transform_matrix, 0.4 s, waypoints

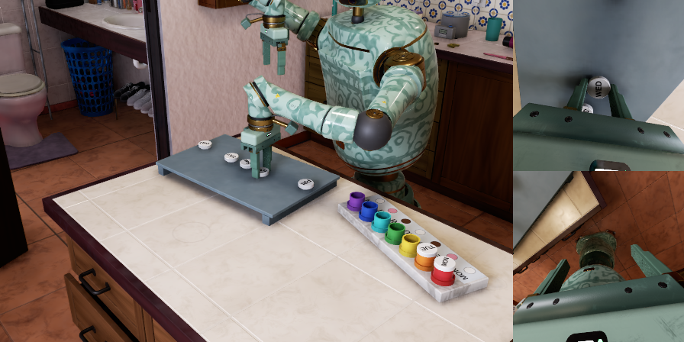R 355 -97 224, 0 0 -100, 0 -100 0, 110. L 520 239 50, 0 0 -100, 84 55 0, 38. Base. Camera 974 1478 701, -30 -84 -44, -94 34 -1
right matrix: 1.000 0.001 -0.002 0.355 0.001 -1.000 -0.001 -0.097 -0.002 0.001 -1.000 0.224; gripper: 0.110
left matrix: -0.550 0.835 -0.003 0.520 0.835 0.550 -0.003 0.239 -0.001 -0.004 -1.000 0.050; gripper: 0.038
base: 0.000 0.000 0.000

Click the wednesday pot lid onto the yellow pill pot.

right matrix: 1.000 0.001 -0.002 0.354 0.001 -1.000 -0.001 -0.097 -0.002 0.001 -1.000 0.224
left matrix: -0.550 0.835 -0.002 0.519 0.835 0.550 -0.003 0.240 -0.001 -0.003 -1.000 0.063; gripper: 0.034
